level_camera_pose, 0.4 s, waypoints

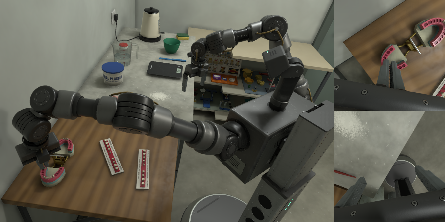R 200 653 1061, 0 100 0, 82 0 58, 110. L -344 686 537, -11 98 14, 77 -1 64, 5. Base. Camera 774, 6 61 79, 99 -10 0
R550663515500600500582500558110 L414671384489598514577499564005 B500500500

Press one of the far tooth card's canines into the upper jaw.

L411672383488598513575500566004
